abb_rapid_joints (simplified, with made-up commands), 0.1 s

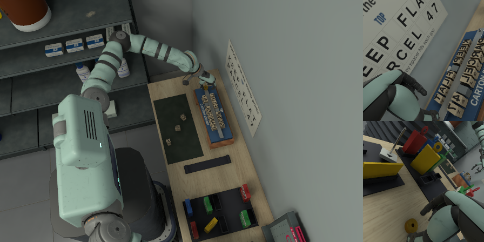R joints 56 48 -53 35 146 -107 -83, 512 -371 26, 0 0 -100, -26 97 0, 24, tips 13 14 105, 13 65 105, 5 37 62. L joints 60 81 -69 96 91 -42 24, 540 354 135, 0 0 -100, -94 35 0, 20, tips 13 -17 105, 13 -62 105, 6 -36 62. Torso joints 280. Base. Camera 276 -384 1321, 7 45 -89, 97 -24 -4
T_ROB_R: MoveAbsJ [56.4,48.2,-52.8,35.3,145.6,-107.0,-82.6], v10, fine, tool0;
T_ROB_R: g_MoveTo 24.4;
T_ROB_R: Set_thumb [12.8,13.6,104.9];
T_ROB_R: Set_index [13.1,64.8,105.3];
T_ROB_R: Set_middle [5.2,36.6,62.4];
T_ROB_L: MoveAbsJ [60.1,80.6,-69.0,95.6,91.3,-41.6,24.5], v10, fine, tool0;
T_ROB_L: g_MoveTo 20.0;
T_ROB_L: Set_thumb [12.8,-16.5,104.6];
T_ROB_L: Set_index [12.9,-61.8,105.3];
T_ROB_L: Set_middle [5.5,-36.4,61.8];
Set_torso [280.4];
Set_base [0.0,0.0,0.0];

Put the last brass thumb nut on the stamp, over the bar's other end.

T_ROB_R: MoveAbsJ [56.4,46.1,-52.6,31.4,144.6,-106.7,-85.1], v200, fine, tool0;
T_ROB_R: g_MoveTo 23.9;
T_ROB_R: Set_thumb [12.9,13.7,104.9];
T_ROB_R: Set_index [13.2,64.9,105.3];
T_ROB_R: Set_middle [5.2,36.6,62.5];
T_ROB_L: MoveAbsJ [60.1,80.7,-69.0,95.7,91.2,-41.6,24.5], v10, fine, tool0;
T_ROB_L: g_MoveTo 19.9;
T_ROB_L: Set_thumb [12.6,-16.5,104.6];
T_ROB_L: Set_index [12.9,-61.6,105.3];
T_ROB_L: Set_middle [5.5,-36.4,61.9];
